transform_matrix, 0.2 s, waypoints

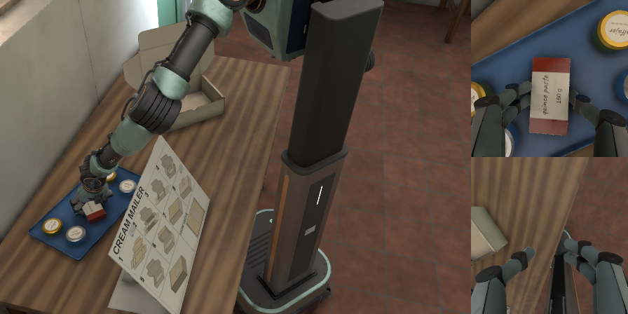R 345 -217 994, 6 12 -99, -45 -88 -13, 44, tips 0 -31 146, 12 30 146, -12 30 146. L 179 639 806, 34 8 -94, -1 -100 -9, 51, tips 0 35 146, 12 -33 147, -12 -33 147. Base. Camera -810 825 1944, 58 -43 -70, -56 -83 5
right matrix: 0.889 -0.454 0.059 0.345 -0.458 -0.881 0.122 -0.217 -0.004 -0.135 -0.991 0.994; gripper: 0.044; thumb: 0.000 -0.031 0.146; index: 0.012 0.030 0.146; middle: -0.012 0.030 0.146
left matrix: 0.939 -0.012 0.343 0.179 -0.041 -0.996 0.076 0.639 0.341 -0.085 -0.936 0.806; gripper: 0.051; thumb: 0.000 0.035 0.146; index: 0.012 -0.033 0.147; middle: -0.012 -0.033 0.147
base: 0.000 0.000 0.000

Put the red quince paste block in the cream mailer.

right gripper: 0.045; index: 0.012 0.031 0.146
left matrix: 0.939 -0.012 0.344 0.180 -0.041 -0.996 0.076 0.639 0.341 -0.086 -0.936 0.806; gripper: 0.035; thumb: 0.000 0.017 0.142; index: 0.012 -0.021 0.144; middle: -0.012 -0.020 0.145
